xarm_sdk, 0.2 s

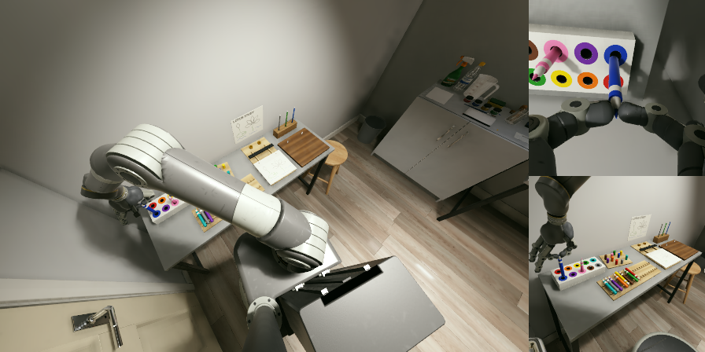R 531 528 927, 21 8 -97, -28 96 1, 3, tips 0 -15 158, 30 95 176, 0 11 161, -30 95 176. Base. Camera 3 129 1703, 48 -21 -85, -40 -92 0
arm.set_servo_cartesian([530.6, 527.6, 927.3, 179.1, 13.0, -164.0])
arm.set_gripper_position(18)
arm.move_thumb(0.0, -15.0, 158.1)
arm.move_index(30.3, 94.7, 176.2)
arm.move_middle(0.0, 11.4, 160.8)
arm.move_ring(-30.3, 95.2, 176.0)
base.move(0.0, 0.0, 0.0)

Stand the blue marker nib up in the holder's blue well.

arm.set_servo_cartesian([530.3, 527.1, 925.1, 178.0, 13.3, -164.3])
arm.set_gripper_position(0)
arm.move_thumb(0.0, -9.4, 155.0)
arm.move_index(30.3, 94.8, 176.1)
arm.move_middle(0.0, 2.4, 156.3)
arm.move_ring(-30.3, 94.8, 176.2)
base.move(-0.1, 0.0, 0.0)
